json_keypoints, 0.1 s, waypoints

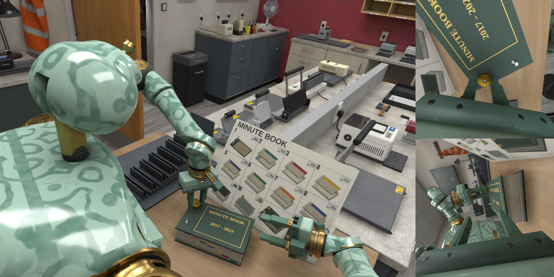R 475 -92 119, -42 89 -16, 8 -14 -99, 60. L 399 121 74, 0 0 -100, -97 22 0, 28. Base. Camera -22 -406 715, 55 66 -51, 79 -60 8
{"right": {"points": [525.2, -199.2, 138.1, 471.5, -86.4, 158.0, 477.8, -97.8, 79.3]}, "left": {"points": [399.6, 121.2, 194.2, 375.9, 126.4, 74.3, 422.9, 115.6, 74.2]}, "base": [0.0, 0.0, 0.000]}

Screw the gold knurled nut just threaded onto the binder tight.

{"right": {"points": [525.2, -198.6, 138.0, 471.5, -85.9, 158.1, 477.8, -97.1, 79.4]}, "left": {"points": [399.4, 121.4, 194.1, 389.7, 124.5, 74.1, 408.6, 118.0, 74.1]}, "base": [-0.1, 0.0, 0.000]}
